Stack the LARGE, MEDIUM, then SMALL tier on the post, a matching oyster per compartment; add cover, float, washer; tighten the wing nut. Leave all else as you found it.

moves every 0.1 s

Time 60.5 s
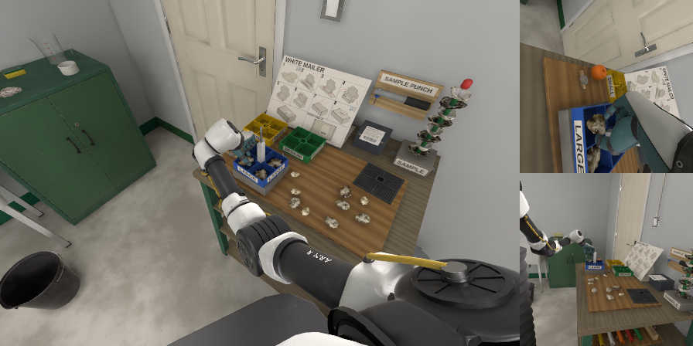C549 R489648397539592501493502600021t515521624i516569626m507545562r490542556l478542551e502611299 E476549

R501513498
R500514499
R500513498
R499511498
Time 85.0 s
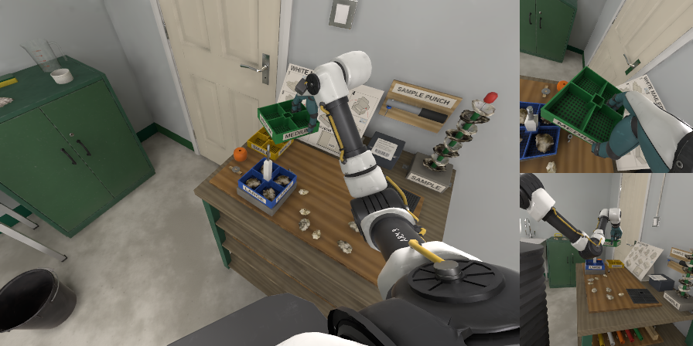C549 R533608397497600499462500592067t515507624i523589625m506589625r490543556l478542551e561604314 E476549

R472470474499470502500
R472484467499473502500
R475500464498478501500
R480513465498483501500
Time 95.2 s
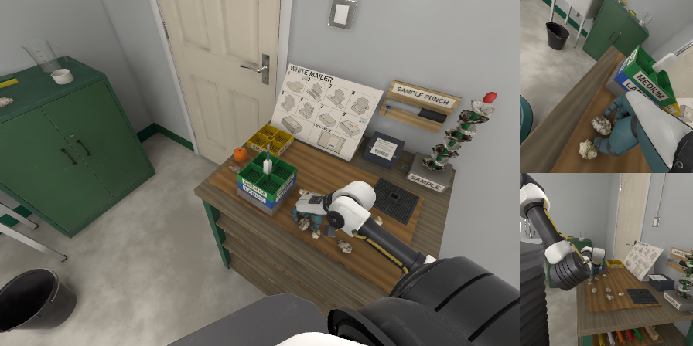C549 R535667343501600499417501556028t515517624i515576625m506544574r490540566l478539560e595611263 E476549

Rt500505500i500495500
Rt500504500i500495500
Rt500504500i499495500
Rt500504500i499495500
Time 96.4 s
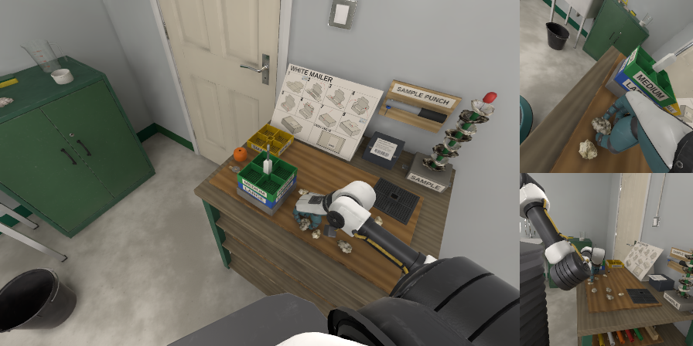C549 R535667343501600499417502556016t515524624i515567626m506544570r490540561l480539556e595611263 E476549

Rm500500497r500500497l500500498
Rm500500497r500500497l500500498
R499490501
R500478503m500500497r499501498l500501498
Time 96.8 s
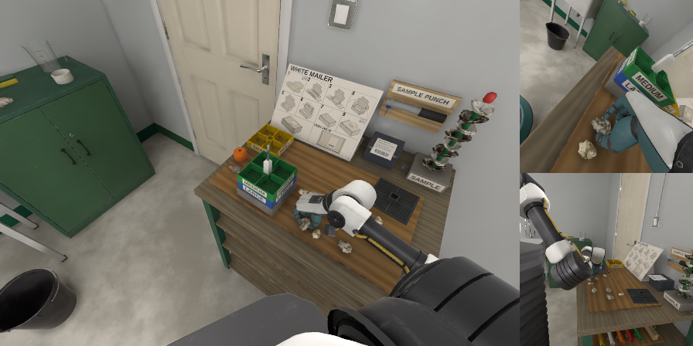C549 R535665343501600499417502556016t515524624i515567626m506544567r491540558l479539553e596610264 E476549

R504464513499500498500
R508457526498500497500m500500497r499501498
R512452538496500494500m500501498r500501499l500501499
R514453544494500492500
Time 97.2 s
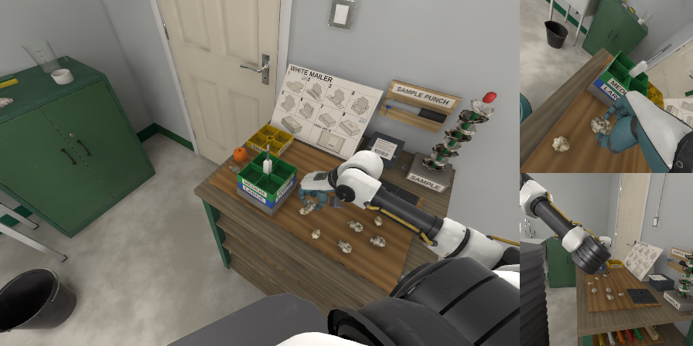C549 R539649353506600496418508556016t515524624i515567626m506544563r490541557l478541552e603598276 E476549

R514453547494497490500
R514455546494493490500m500501499r500501499l500501499
R513455545494489490500
R513454546495486491500
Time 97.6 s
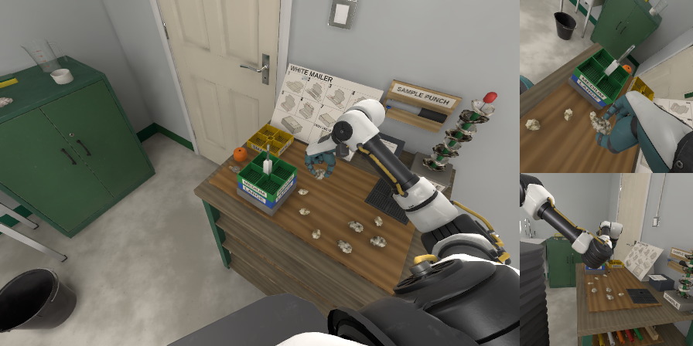C549 R546632371520597489415523547017t515524624i515567626m506545562r490542556l478542551e590602294 E476549

R508456545497484494500
R502460544499483497500
R491469539500483500500
R479479534501483502500
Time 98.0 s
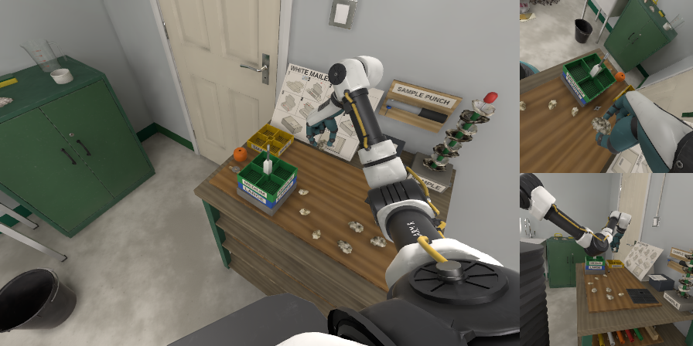C549 R546619387524597492407525527017t515524624i515567626m506545562r490542556l478542551e568600314 E476549

R467493524502484505500
R458505514502484507500
R452516505502484509500
R447523499502483511500
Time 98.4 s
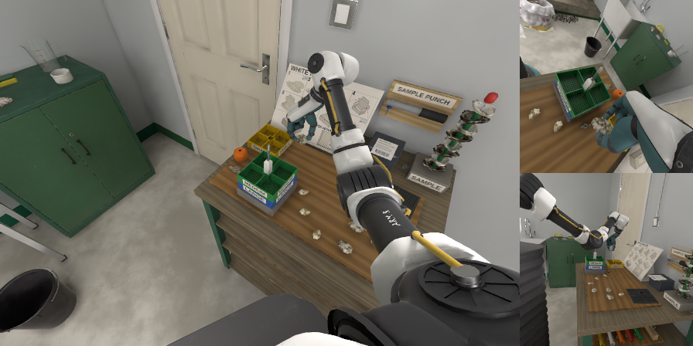C549 R530622393516599498401516506017t515524624i515567626m506545562r490542556l478542551e552597322 E476549

R444529495501483512500
R444531493500485511500
R449528493500489508500
R458522494500493505500
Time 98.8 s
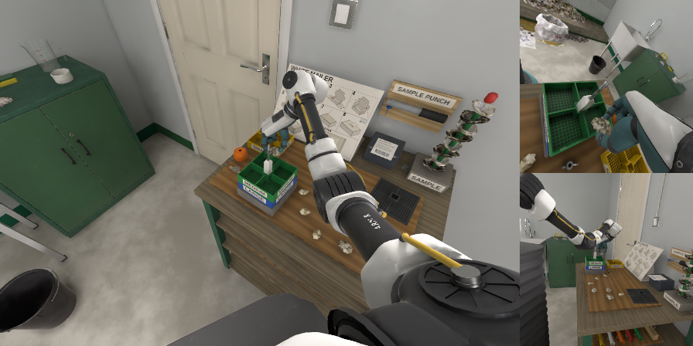C549 R509634391503600500401503488017t515524624i515567626m506545562r490542556l478542551e541600321 E476549

R472513495
R487505497
R497500498501500500500
hold
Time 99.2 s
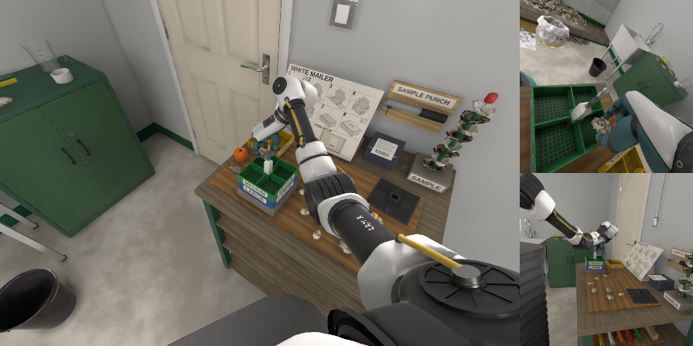C549 R504636391502600500401502486017t515524624i515567626m506545562r490542556l478542551e536601320 E476549

hold
hold
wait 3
R500497497
hold
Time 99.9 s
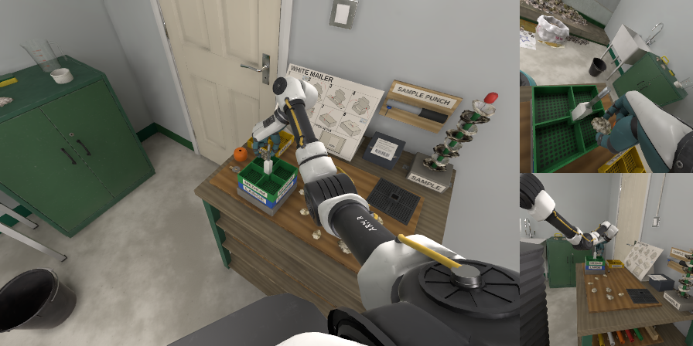C549 R504636390502600500401502486017t515524624i515567626m506545562r490542556l478542551e536602320 E476549

hold
R500498498
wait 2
R500501498
R501506496
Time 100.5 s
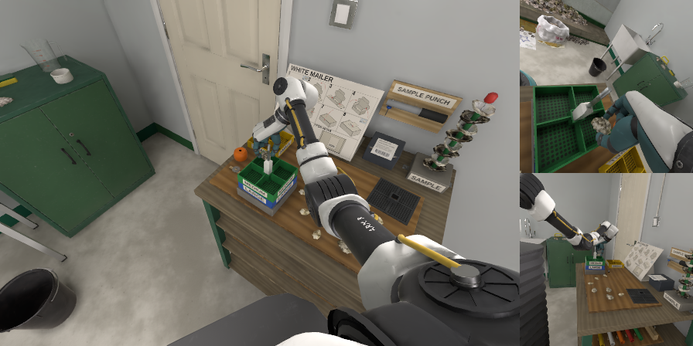C549 R504637390502600500401502486017t515524624i515567626m506545562r490542556l478542551e537602320 E476549

R501512496
R501514496
R500514497
R500514498
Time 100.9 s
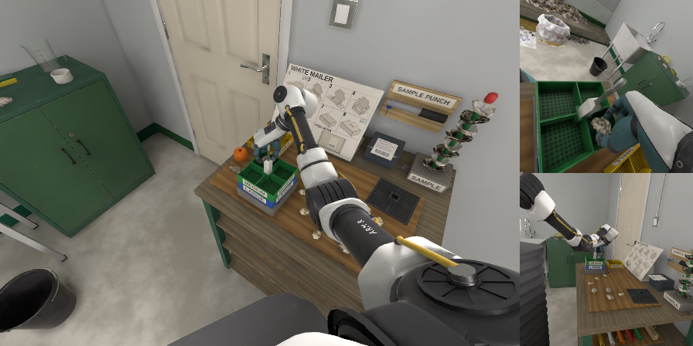C549 R505643389502600500401502486017t515524624i515567626m506545562r490542556l478542551e537604318 E476549

R500513498
R500511499
R499507499
hold
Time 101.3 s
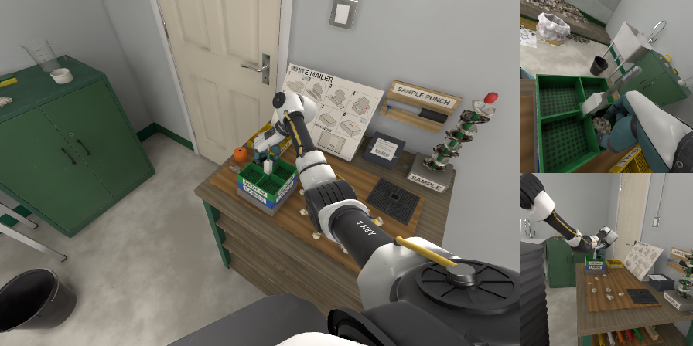C549 R505647389502600500401502486017t515524624i515567626m506545562r490542556l478542551e537604318 E476549

hold
R500498498
hold
hold
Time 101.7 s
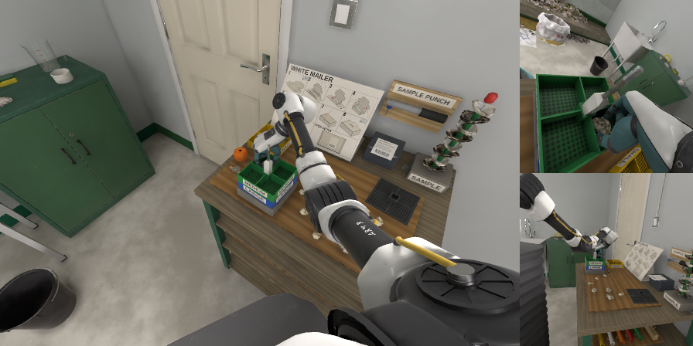C549 R505647389502600500401502486017t515524624i515567626m506545562r490542556l478542551e537605318 E476549

Rt502507499i501494498r500501500
Rt500502500i500498500r500501500
Rt500499500i500501500r500499500
Rt499497500i500503500r500499500
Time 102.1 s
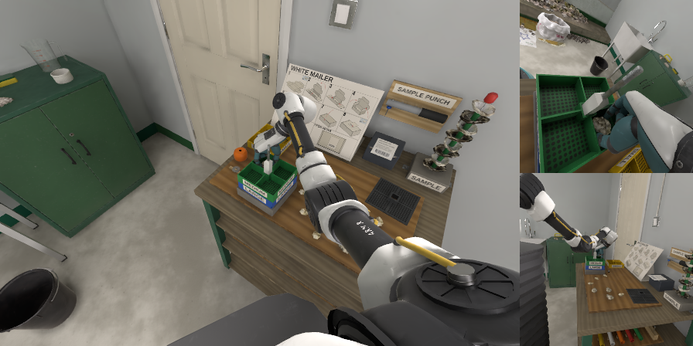C549 R505647389502600500401502486019t515523625i515568626m506545562r490542556l478542551e537605318 E476549

Rt499495500i500505500
Rt500496500
hold
Rt500497500
hold
Ri500502500
Rt500496500
hold
Ri500503500
Rt500495500
hold
R500497499
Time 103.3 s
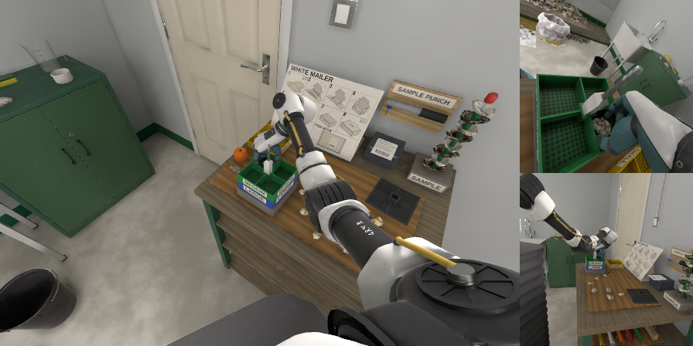C549 R505647389502600500401502486023t515520624i515571626m506545562r490542556l478542551e537605317 E476549

R500494499t500494500i501504500
R500486499
R500478499
R500474500t499497500i500503500m500500501r500500501l500500501
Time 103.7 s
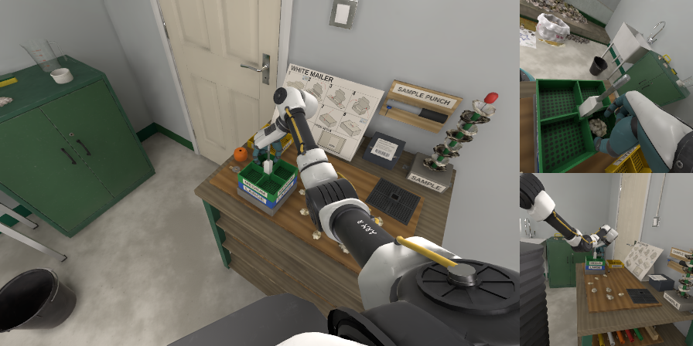C549 R505642390502600500401502486030t515515624i516575626m506545562r490542556l478542551e537604318 E476549

R499476500t499504500i499499500m500499505r500499502l500498504
R498484500m500499506r500499506l500499503
Rt500505500i500498500m500500506r500499505l501498505
Rm500500506l500500503
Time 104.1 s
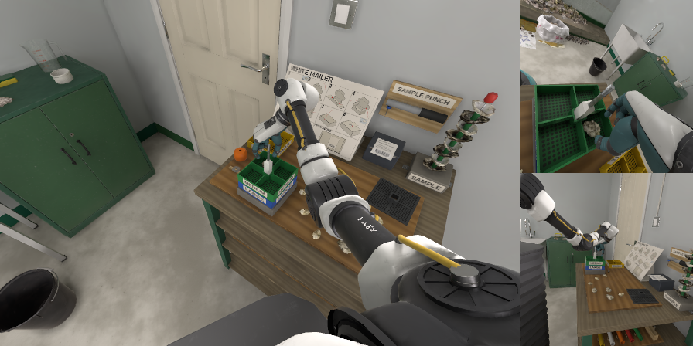C549 R505637390502600500401502486025t515519624i515574626m506544568r490540561l478540554e537602319 E476549

Ri500499500m500499505r500500502l500500503
Rm500499504r500500502l500500502
hold
Rr500500502
Rm500500501r500500502l501500501
Rt500499500i500501500
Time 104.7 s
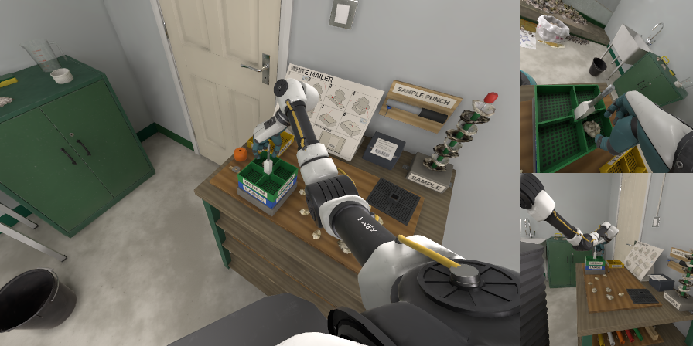C549 R505637390502600500401502486023t515521624i515573626m506543574r490540565l479540558e537602319 E476549

R508495499500504500500t500487500i500513500r500500502
R521490501500512500500t500486500i500514500l500499501
R536486502500521500500t500488500
R543484501500529500500
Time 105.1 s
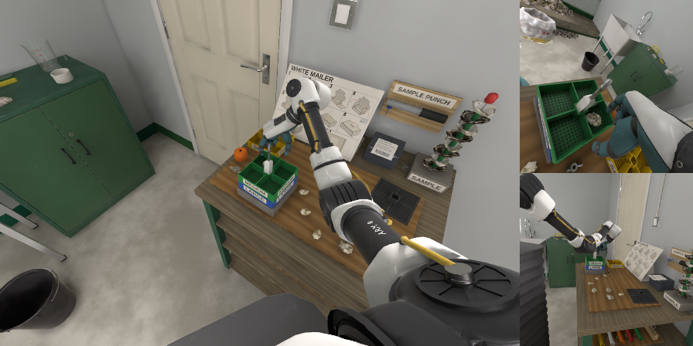C549 R514634391502600500400502505043t515508624i515587626m506543574r490540566l479539560e544604318 E476549

R544485498500534500500
R540486496500536500500
R536489494500536500500
R533492491500535500500
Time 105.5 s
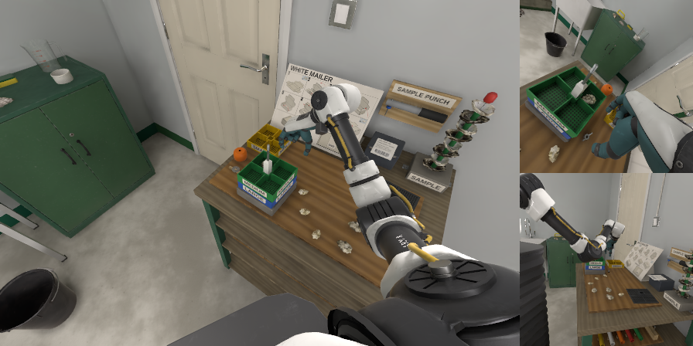C549 R527630390502600499410502544044t515506624i515587626m506543574r490540566l479539560e563608309 E476549

R532495488500535500500
R530496485500535500500
R527498482500536500500
R525500480500536500500
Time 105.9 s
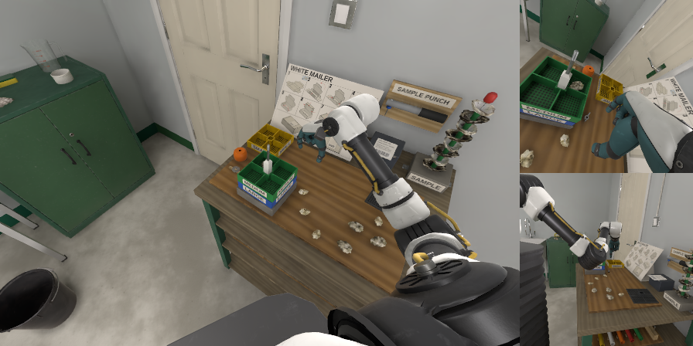C549 R540629385501600499444501583044t515506624i515587626m506543574r490540566l479539560e581608298 E476549

R523502478500536500500
R521504476500536500500
R518506474500536500500
R516508473499536500500
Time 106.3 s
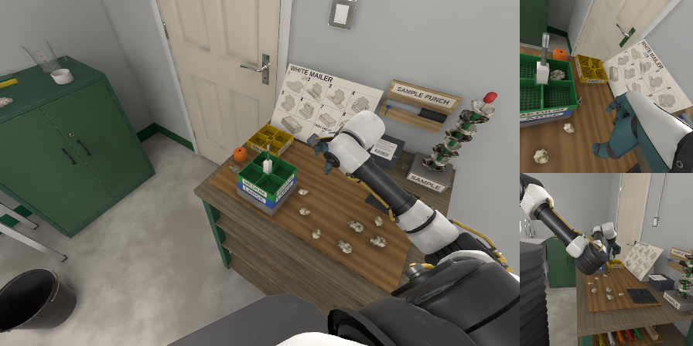C549 R548631376500600499488501599044t515506624i515587626m506543574r490540566l479539560e591606287 E476549

R513509472499536500500
R512511471499536499500
R510512469500536499500
R510514467499536499500
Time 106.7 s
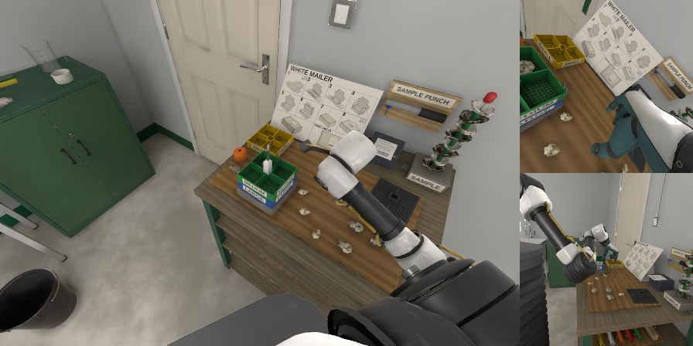C549 R553635366499600499529501596044t515506624i515587626m506543574r490540566l479539560e587615278 E476549

R509515463499536500500
R509517460499535500500
R510521453499532500500
R512524447499527499500
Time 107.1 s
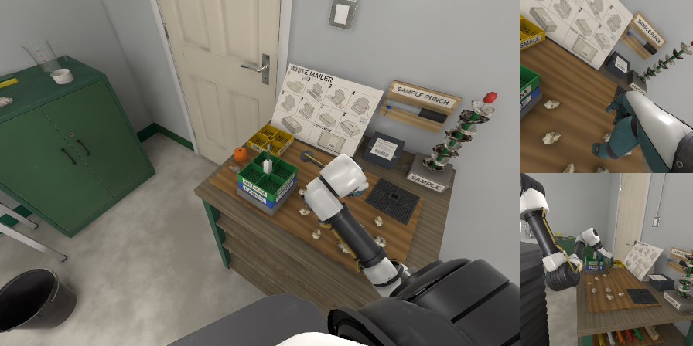C549 R558643349498600500571501570044t515506624i515587626m506543574r490540566l479539560e576624267 E476549

R514527440499519499500
R514527438
R513524443499503500500
R510520453
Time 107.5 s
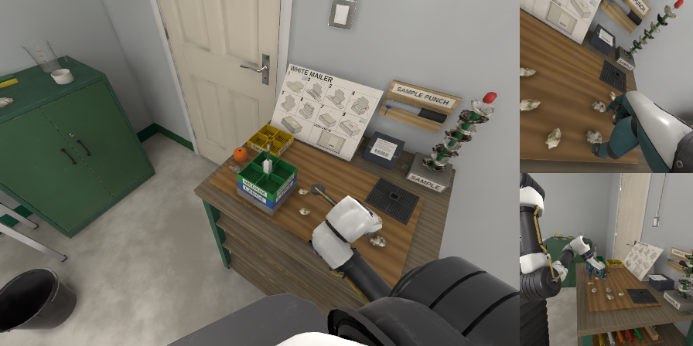C549 R563652329499600500579501561044t515506624i515587626m506543574r490540566l479539560e581622245 E476549

R506512470
R501506487
R499501498
hold
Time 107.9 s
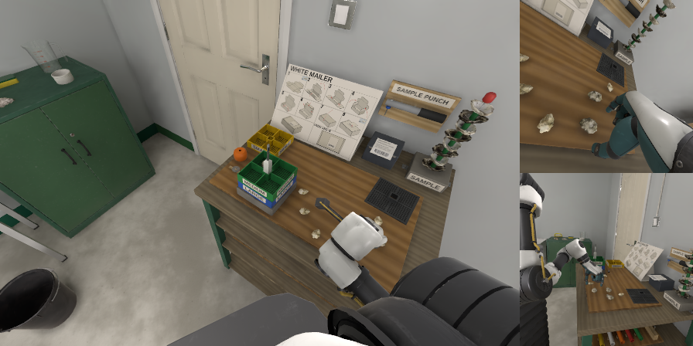C549 R565655322499600499579501561044t515506624i515587626m506543574r490540566l479539560e584618237 E476549

hold
hold
hold
hold
R497500501
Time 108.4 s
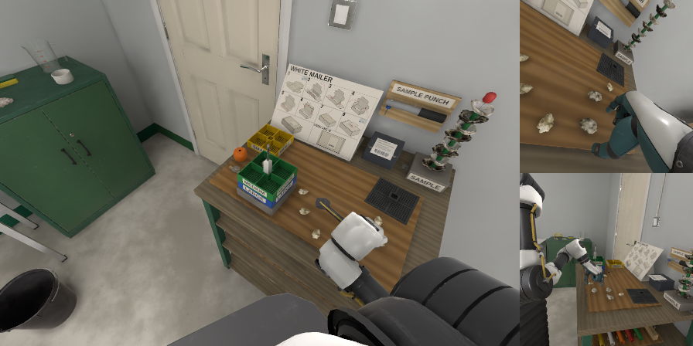C549 R565655321499600499579502561044t515506624i515587626m506543574r490540566l479539560e585618237 E476549

R497500502
R497500502
hold
hold
hold
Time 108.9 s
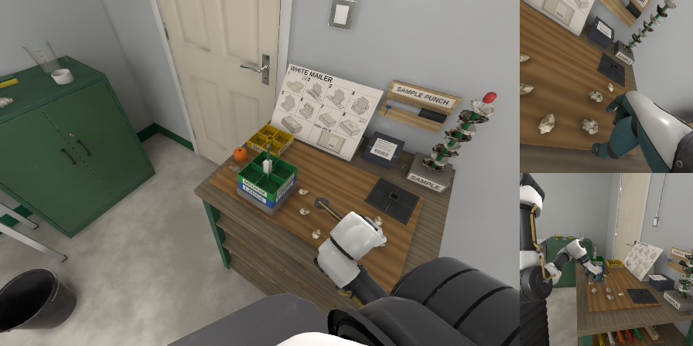C549 R565656322499600499579502561044t515506624i515587626m506543574r490540566l479539560e584619237 E476549

R497505504500501500500t500505500i500496500
R496512508500502500500
R496519508t500505500i500496500
R497522506500502500500t500504500i500496500
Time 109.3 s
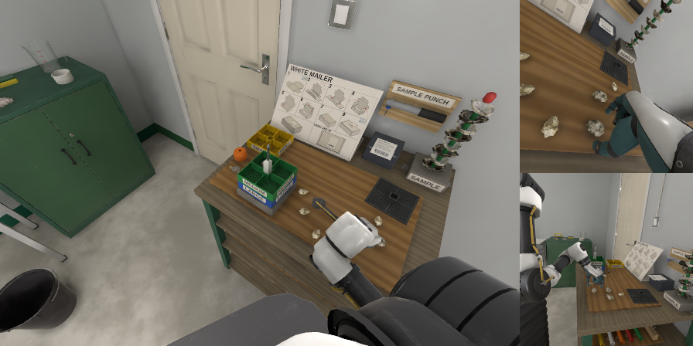C549 R564661324499600499581502559037t515511624i515583626m506543574r490540566l479539560e579622238 E476549

R498520503t500503500i500495500
R498516501t500503500i500495500
R498509500t500503500i500495500
Rt500504500i500495500
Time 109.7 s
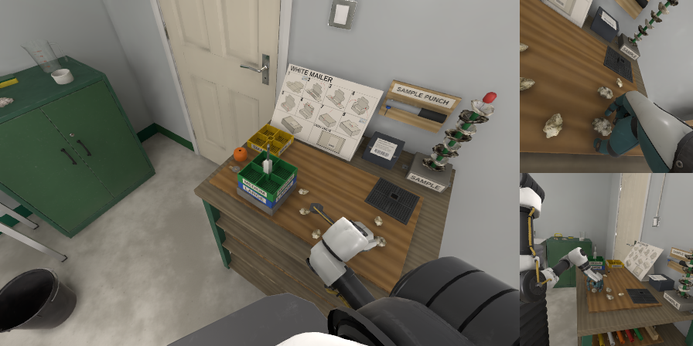C549 R564667324499600499581502558031t515515624i515578626m506543574r490540566l479539560e576624236 E476549

Rt500504500i500495500
Rt500504500i500495500
Rt500504500i500494500
Rt500504500i500494500
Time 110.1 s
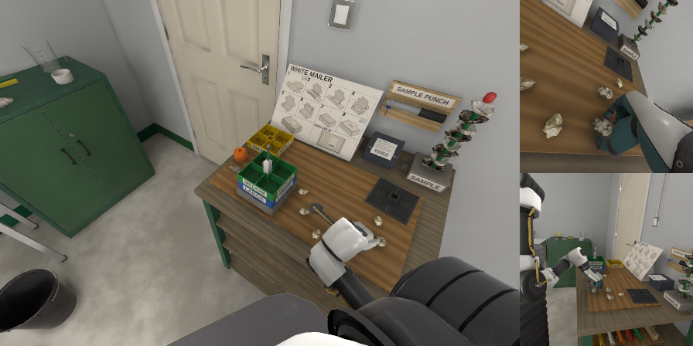C549 R564667324499600499581502558023t515519624i515572626m506543574r490540566l479539560e575624236 E476549

Rt500504500i500494500
Rt500505500i500494500
Rt500505500i500493500
Rt500505500i500493500
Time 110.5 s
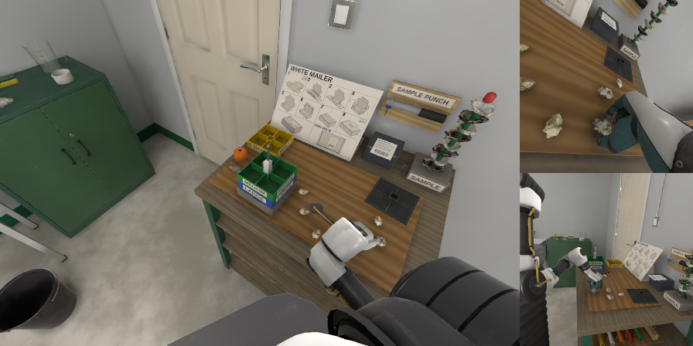C549 R564667324499600499581501559017t515523625i515568626m506543574r490540566l479539560e575624236 E476549

Rt500502500i500495499
Rt500507498i501491497m500500498r500500498l500501498
Rt501509498i502490497m500500497r500500497l501500497
Rm500500497l501501497
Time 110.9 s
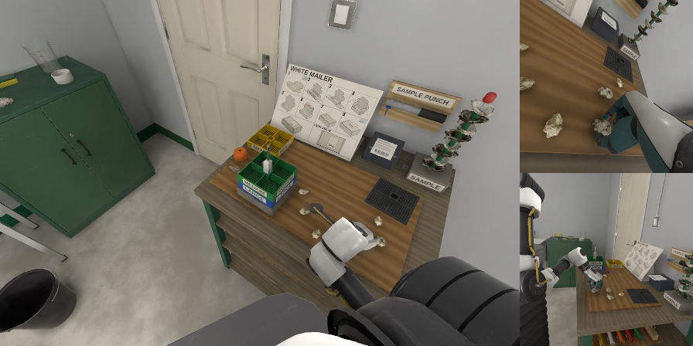C549 R564667324499600499581502558016t515523625i515566626m507544572r491540564l479539557e575624236 E476549

Rt501512498i502490498m500500497r500500497l501501497
R498493502m500500497r500500497
R498482503t501511498m500500497l500500498
R493471513500497500500i501489497m500500497r499500497l500500498
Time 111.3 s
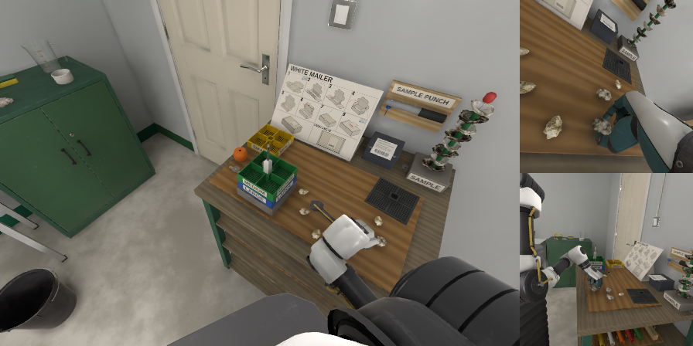C549 R564664325498600499581502558016t515524625i516566626m507544569r491540561l479540555e576623237 E476549

R485466526499492500500
R477465540499484500500m500500497r500500497l500501498
R472466549499476501500
R470468552499469501500m500500497r500501498l500501498
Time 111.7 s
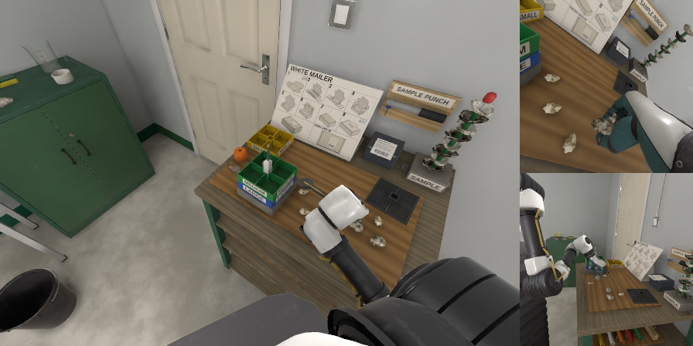C549 R555650340498600498565503576016t515524625i515566626m507544565r490540558l479541552e574627251 E476549

R469470550499466501500
R468473547500465501500
R465475545500465500500m500501498r500501499
R461476545501465500500
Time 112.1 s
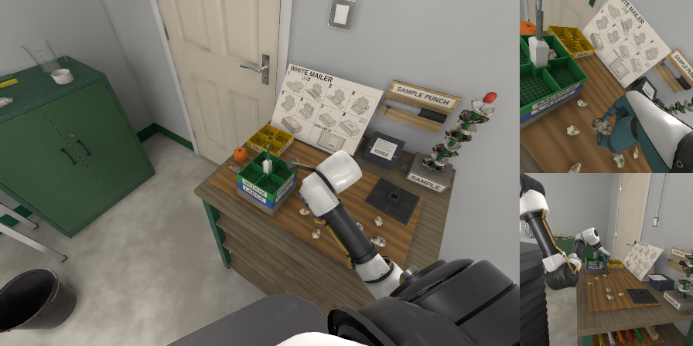C549 R543641358500600496525504597016t515524625i515566626m507544563r490541557l478541551e572626269 E476549

R455478544501466500500
R451481543502471501500r499501499
R449484542502478501500
R455492536502487500500
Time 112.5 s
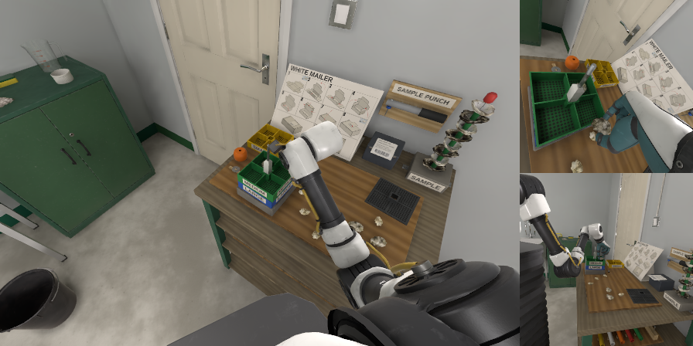C549 R528635372500600497492503600016t515524625i515566626m507545562r490542556l478542551e554627285 E476549

R467502525501494500500
R481508513501498500500
R493506504
hold
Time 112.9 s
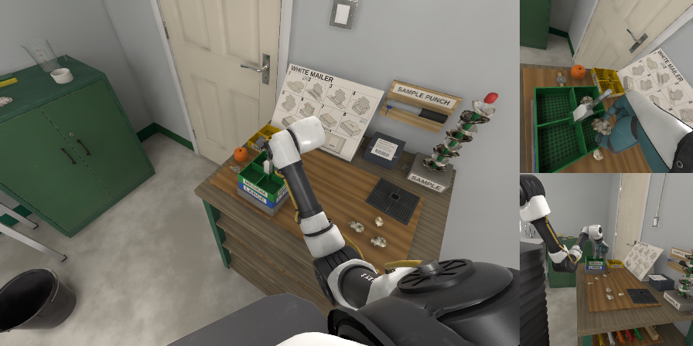C549 R519636380500600498487502599016t515524625i515566626m507545562r489542556l478542551e542627290 E476549

hold
hold
hold
hold
hold
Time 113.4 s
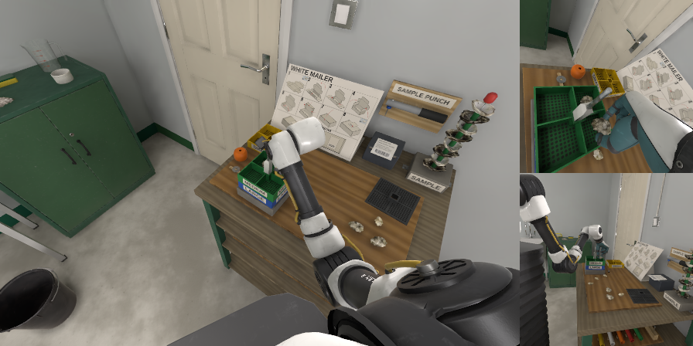C549 R519636379500600498487502599016t515524625i515566626m507545562r489542556l478542551e542627290 E476549

R500498498
hold
hold
hold
R499503498
